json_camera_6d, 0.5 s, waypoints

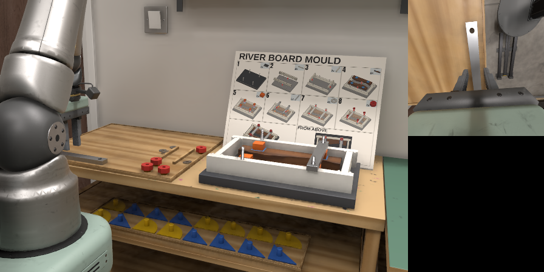R -356 20 1114, -2 96 26, -37 24 -90, 36. Base. Camera 375, 2 -96 -27
{"arm": {"position": [-0.356, 0.020, 1.114], "rotation": [0.927, 0.113, -0.356, -0.374, 0.238, -0.896], "gripper": 0.036}, "base": [0.000, 0.000, 0.000]}

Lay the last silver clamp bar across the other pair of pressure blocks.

{"arm": {"position": [-0.356, 0.041, 1.121], "rotation": [0.927, 0.116, -0.357, -0.375, 0.239, -0.896], "gripper": 0.036}, "base": [0.000, 0.000, 0.000]}
